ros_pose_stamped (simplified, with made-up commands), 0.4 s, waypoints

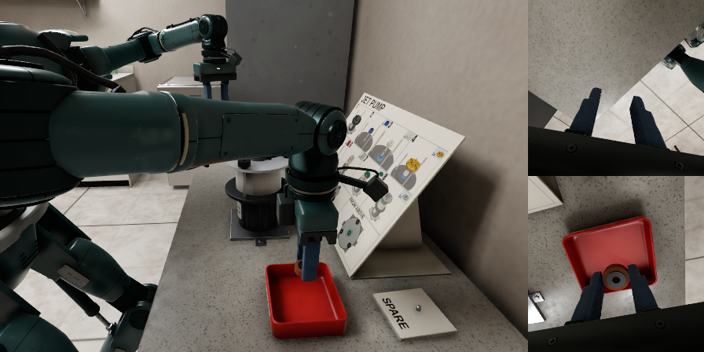R 552 -226 91, 1 1 -100, 2 -100 -1, 31. L 386 332 217, 0 0 -100, -86 -51 1, 37. Base. Camera 462 -614 404, 6 92 -40, 100 -6 0
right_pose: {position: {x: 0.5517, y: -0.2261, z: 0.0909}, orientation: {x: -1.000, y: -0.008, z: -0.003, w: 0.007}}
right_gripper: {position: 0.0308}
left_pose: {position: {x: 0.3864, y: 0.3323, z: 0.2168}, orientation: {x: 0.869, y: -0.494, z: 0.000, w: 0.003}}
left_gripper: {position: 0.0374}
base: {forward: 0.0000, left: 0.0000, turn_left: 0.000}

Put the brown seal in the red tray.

right_pose: {position: {x: 0.5527, y: -0.2236, z: 0.0719}, orientation: {x: -1.000, y: -0.008, z: -0.005, w: 0.006}}
right_gripper: {position: 0.0000}
left_pose: {position: {x: 0.3863, y: 0.3322, z: 0.2168}, orientation: {x: 0.869, y: -0.494, z: 0.000, w: 0.003}}
base: {forward: 0.0001, left: 0.0000, turn_left: 0.000}
